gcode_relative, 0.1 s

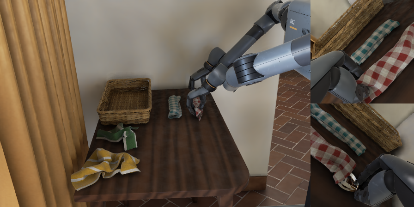R 398 -510 19, 1 0 -100, 100 -1 1, 11, tips 17 33 124, 25 61 125, 6 60 125, -14 60 121. L 443 -271 22, 1 -1 -100, -96 29 -1, 1, tips 16 -35 122, 24 -53 124, 6 -52 124, -13 -48 121. Base. Camera 647 1064 648, -1 -92 -40, -100 3 -4

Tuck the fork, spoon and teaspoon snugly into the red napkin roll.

T1 G91 G1 X-0.5 Y2.6 Z0.4 A0.0 B0.0 C0.0 S10.5
T2 G91 G1 X0.0 Y0.0 Z0.0 A0.0 B0.0 C0.0 S0.0
